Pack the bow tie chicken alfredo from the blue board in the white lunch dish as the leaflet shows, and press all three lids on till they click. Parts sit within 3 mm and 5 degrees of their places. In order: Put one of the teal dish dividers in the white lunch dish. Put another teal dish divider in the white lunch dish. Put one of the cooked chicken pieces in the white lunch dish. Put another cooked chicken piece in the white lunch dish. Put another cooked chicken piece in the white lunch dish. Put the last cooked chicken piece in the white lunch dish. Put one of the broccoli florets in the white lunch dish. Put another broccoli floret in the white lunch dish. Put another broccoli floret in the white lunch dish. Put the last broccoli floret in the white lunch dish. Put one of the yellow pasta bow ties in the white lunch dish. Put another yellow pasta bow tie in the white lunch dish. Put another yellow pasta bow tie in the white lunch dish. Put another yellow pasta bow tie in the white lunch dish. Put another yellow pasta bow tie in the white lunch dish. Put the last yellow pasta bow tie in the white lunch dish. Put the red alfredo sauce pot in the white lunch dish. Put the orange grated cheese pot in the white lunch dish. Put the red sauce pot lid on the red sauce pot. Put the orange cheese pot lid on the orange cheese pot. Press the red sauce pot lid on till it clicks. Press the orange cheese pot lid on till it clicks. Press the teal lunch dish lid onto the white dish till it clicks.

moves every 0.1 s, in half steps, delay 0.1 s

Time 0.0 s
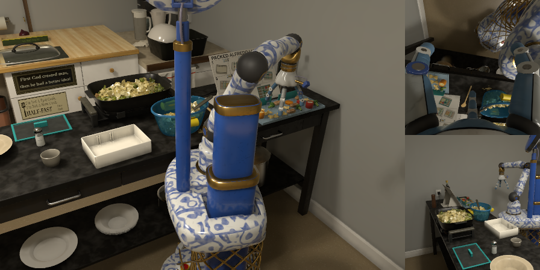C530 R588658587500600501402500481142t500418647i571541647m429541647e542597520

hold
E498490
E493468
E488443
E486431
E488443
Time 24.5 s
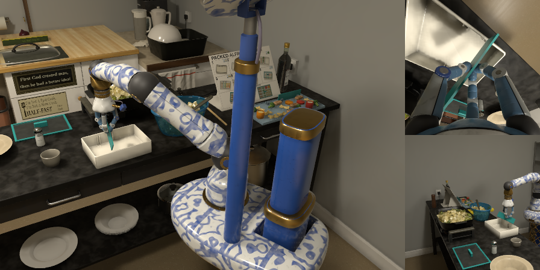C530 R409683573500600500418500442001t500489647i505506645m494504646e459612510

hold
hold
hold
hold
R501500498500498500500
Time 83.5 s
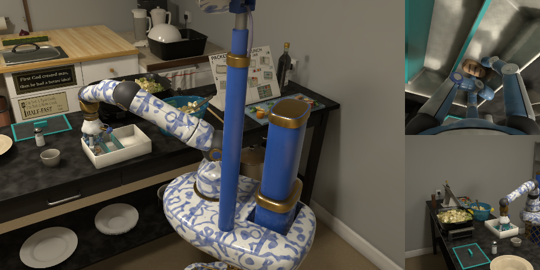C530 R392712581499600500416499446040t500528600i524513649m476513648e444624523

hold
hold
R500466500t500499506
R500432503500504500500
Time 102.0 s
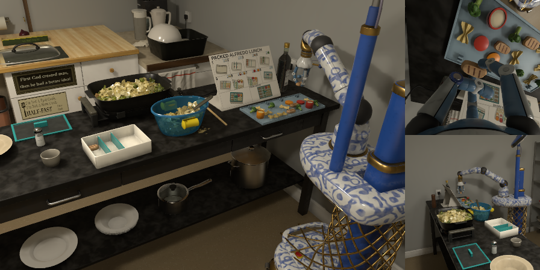C530 R644683723499600501408500461033t500528602i518510648m478511648e635610641

R479412450498530498500e483456451
R479418454498526500500e485462455
R483434463498520500500e492472465
R490454475498512500500
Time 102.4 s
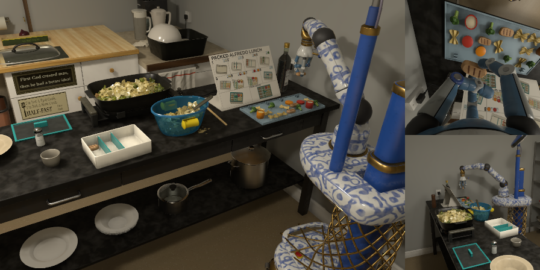C530 R639666713500600501402500481033t500528602i518510647m478511648e633601631

R495478488498506500500
hold
hold
R500500500
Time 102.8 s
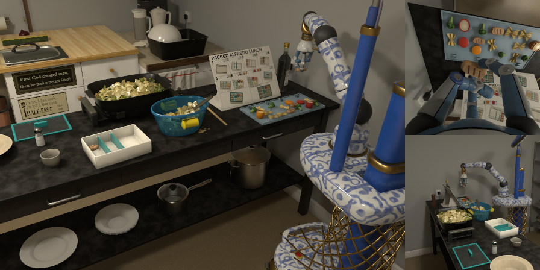C530 R638661711500600500401500485033t500528602i518510648m478511648e633600629

hold
hold
B500501501
B502506505
B504513511
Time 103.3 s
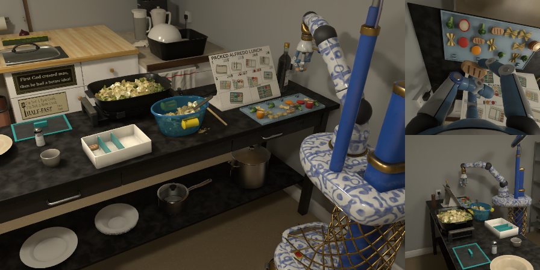C530 R637661710500600500401500484033t500528602i518510648m478511648e631600629

B505520517
B506527523
B508533529
B510540534
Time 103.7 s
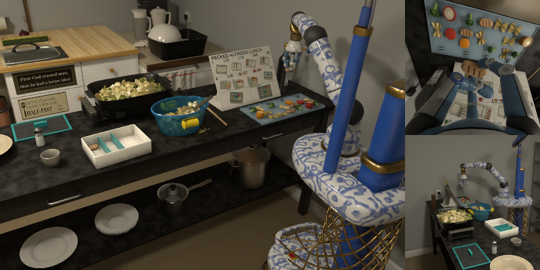C530 R616661707500600500402500478033t500528602i518510647m478511648e616600626

B511546539
B511551543
B512556547
B513560551
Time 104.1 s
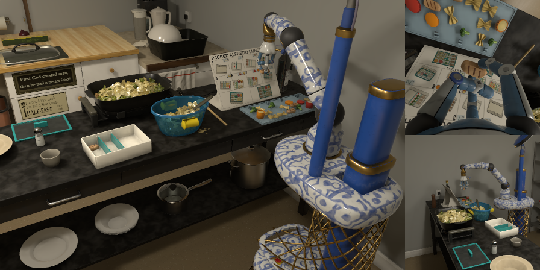C530 R578661697500600500406500466033t500528602i518510647m478511648e587600616

B514563554
B515567557
B515568557
B515569559
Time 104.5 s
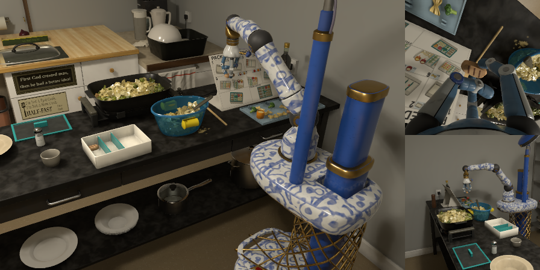C530 R529662677500600500413500451033t500528602i518510647m478511648e552600599

B514570560
B515570559
B515570558
B514567557
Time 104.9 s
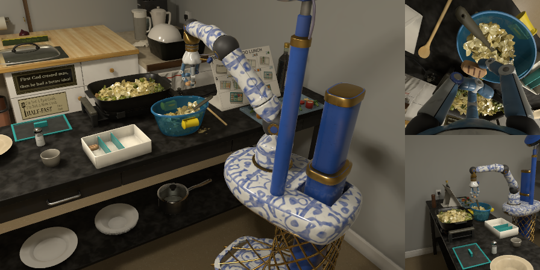C530 R481662647500600500423500437033t500528602i518510647m478511648e518600574

B514564554
B514562552
B513557549
B511553545
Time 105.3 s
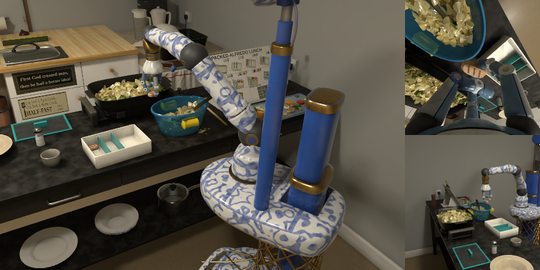C530 R445662613500600500433500426033t500528602i518510647m478511648e492600547

B511548541
B510542536
B509536531
B507531526
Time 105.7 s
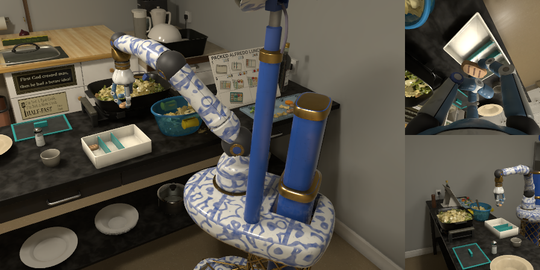C530 R422662587500600500442500419033t500528602i518510648m478511648e476600526

B506524520
B504516514
B502509508
hold
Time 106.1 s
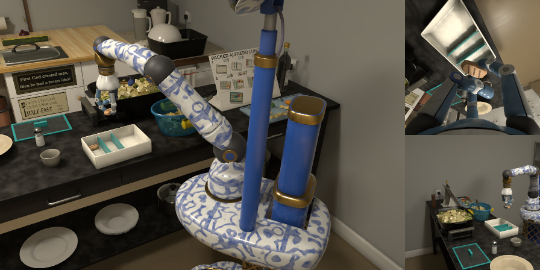C530 R414661575500600500446500416033t500528602i518510648m478511648e471600517

hold
hold
hold
R491524495500508500500
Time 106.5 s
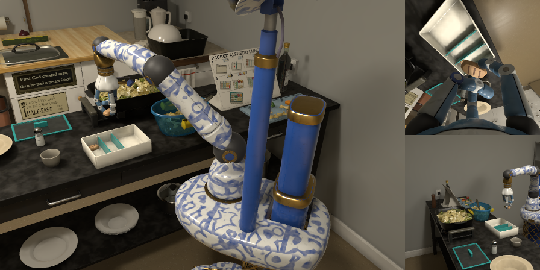C530 R414661575500600500446500416033t500528602i518510647m478511648e470600517

R481552492500516500500
R471572489500526500500
R470578488501532502500
R469580486501534502500
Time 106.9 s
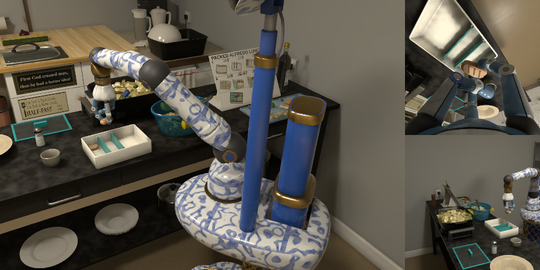C530 R409675573500600500432500427033t500528602i518510647m478511648e466605515

R471580485501534502500e466536486
R470578488501534502500e467540487
R473572488501530502500e470536490
R480556490500520503500e479528496
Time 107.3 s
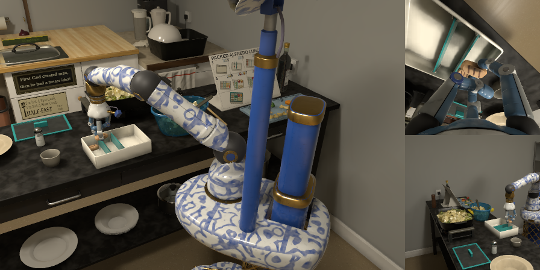C530 R402692570500600500416500445033t500528602i518510647m478511648e459613513

R488538494500510503500
R493518498501504502500
R497504500500502500500
hold
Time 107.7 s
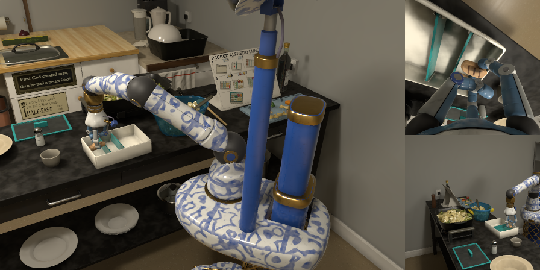C530 R400697569499600500414499450033t500528602i518510647m478511648e457616513

hold
hold
R500530500
R499560498499502498500
